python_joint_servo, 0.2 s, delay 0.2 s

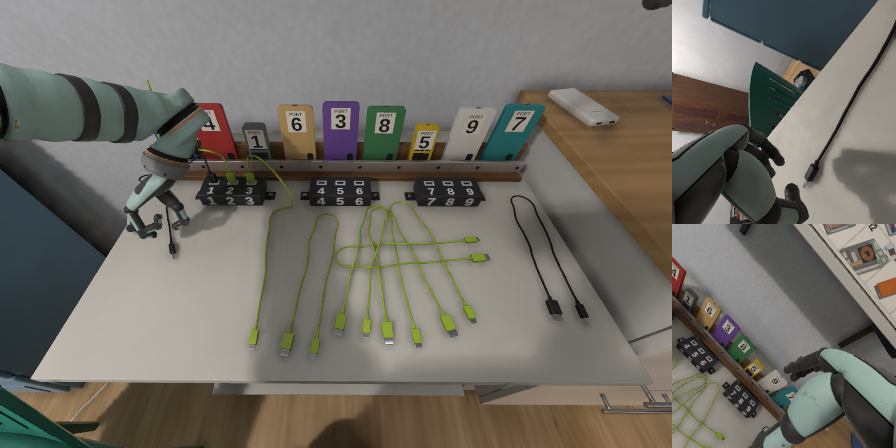R joints 141 77 -71 102 -124 122 -165, 496 -190 396, 0 0 -100, 100 0 0, 81, tips 13 -10 103, 18 89 104, 3 90 105. L joints 123 52 -128 74 -101 125 -87, 537 300 41, -35 -18 -92, 44 -90 1, 14, tips 14 -20 90, 14 -59 92, 5 -37 62. Torso joints 119. Base. Head 0 33. Camera 241 0 433, 63 0 -77, 0 -100 0
right.servo_j([2.463, 1.347, -1.236, 1.778, -2.163, 2.132, -2.878])
right.gripper.move(0.081)
right.move_thumb(0.013, -0.010, 0.103)
right.move_index(0.018, 0.089, 0.104)
right.move_middle(0.003, 0.090, 0.105)
left.servo_j([2.142, 0.904, -2.233, 1.288, -1.769, 2.180, -1.512])
left.gripper.move(0.014)
left.move_thumb(0.014, -0.020, 0.090)
left.move_index(0.014, -0.059, 0.092)
left.move_middle(0.005, -0.037, 0.062)
torso.move(0.119)
base.move(0.000, 0.000, 0.000)
head.move(-0.001, 0.575)

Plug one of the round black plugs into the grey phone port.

right.servo_j([2.461, 1.347, -1.236, 1.779, -2.163, 2.132, -2.877])
left.servo_j([2.119, 0.912, -2.237, 1.294, -1.768, 2.168, -1.510])
left.gripper.move(0.015)
left.move_index(0.014, -0.059, 0.091)
